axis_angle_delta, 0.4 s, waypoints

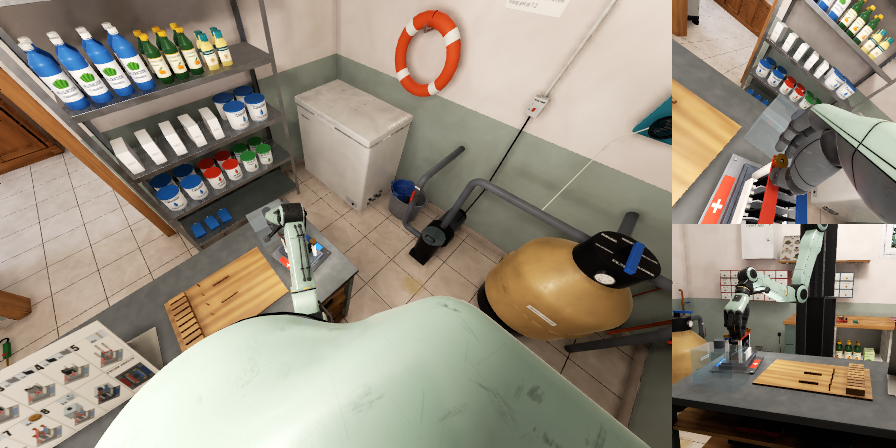R 614 -220 162, 0 -1 -100, 100 -5 0, 27, tips 20 33 149, 31 79 150, 8 80 150, -14 49 79. Base. Camera 83 -49 940, 43 -39 -82, -67 -74 0

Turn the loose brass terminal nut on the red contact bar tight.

position: 0.0 0.0 0.0; rotation: 0.01 0.00 1.00 34.1; gripper: 1.9; thumb: 0.0 0.5 0.0; index: 0.0 -0.4 0.0; middle: 0.0 -0.6 0.0; ring: 0.0 0.0 0.0
base: 0.0 0.0 0.0
